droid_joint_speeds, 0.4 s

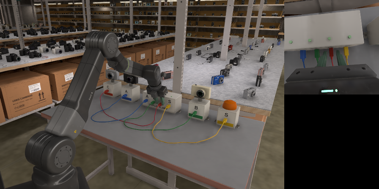R joints -33 50 62 -3 43 6, 693 331 65, 37 21 -90, 48 -88 0, 30. Torso joints 403. Base. Camera 42 -687 570, 43 83 -35, 89 -46 0

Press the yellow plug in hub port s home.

[0.16, -0.11, 0.03, 0.10, 0.08, -0.22, 0.72, 0.000, 0.000, 0.000, 0.000]
